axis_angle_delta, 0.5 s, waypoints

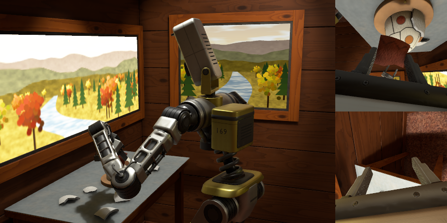R 521 -379 127, 57 1 -82, -73 -46 -51, 83. L 359 219 156, 20 -70 -69, 98 7 20, 58. Base. Camera -762 1296 631, 61 -77 -18, -79 -62 -1

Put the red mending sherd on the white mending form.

right position: 0.0 0.0 0.0
left position: 1.3 1.7 -5.9; rotation: -0.20 0.62 0.76 21.0; gripper: 4.8
base: 0.0 0.0 0.0
